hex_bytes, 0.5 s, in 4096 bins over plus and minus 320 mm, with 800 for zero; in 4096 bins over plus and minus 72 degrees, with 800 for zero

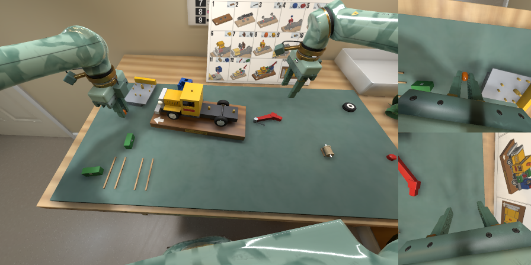R 322 385 464, 0 100 0, -4 0 100, 57. L -250 396 363, 0 100 0, 18 -1 98, 14. Base. Head -10 55. Camera 435, 0 82 57, 100 0 0

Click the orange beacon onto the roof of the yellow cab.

8008008008008008007A864D84B59A800800800FFF800800800800800
